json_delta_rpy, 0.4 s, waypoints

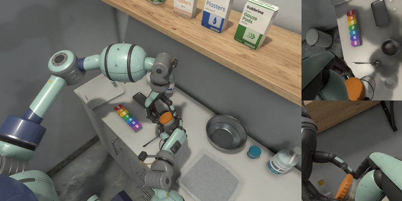R 541 60 1030, 51 79 -34, 84 -36 41, 28, tips 15 18 124, 14 77 125, 6 46 63, -10 43 56. L 546 77 1043, 10 -61 -79, 42 -69 59, 50, tips 15 -15 124, 21 -79 125, 4 -81 125, -13 -73 122. Camera 226 -186 1647, 43 46 -78, 71 -70 -2

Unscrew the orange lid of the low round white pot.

{"right": {"position": {"x": -0.1, "y": 0.0, "z": 0.2}, "rotation": {"roll": 0.0, "pitch": -0.1, "yaw": -0.1}, "grip": 0.14, "thumb": {"thumb_x": 4.0, "thumb_y": 36.5, "thumb_z": -11.5}, "index": {"index_x": 5.3, "index_y": -34.5, "index_z": -10.5}, "middle": {"middle_x": 0.0, "middle_y": 0.1, "middle_z": 0.0}, "ring": {"ring_x": 0.0, "ring_y": 0.8, "ring_z": 0.1}}, "left": {"position": {"x": -0.3, "y": 0.0, "z": -0.4}, "rotation": {"roll": 0.1, "pitch": -0.1, "yaw": -0.3}, "grip": 0.38, "thumb": {"thumb_x": 0.0, "thumb_y": -2.2, "thumb_z": 0.0}, "index": {"index_x": 0.0, "index_y": 1.0, "index_z": 0.0}, "middle": {"middle_x": 0.1, "middle_y": 0.6, "middle_z": -0.1}, "ring": {"ring_x": 0.8, "ring_y": 0.2, "ring_z": 0.0}}}
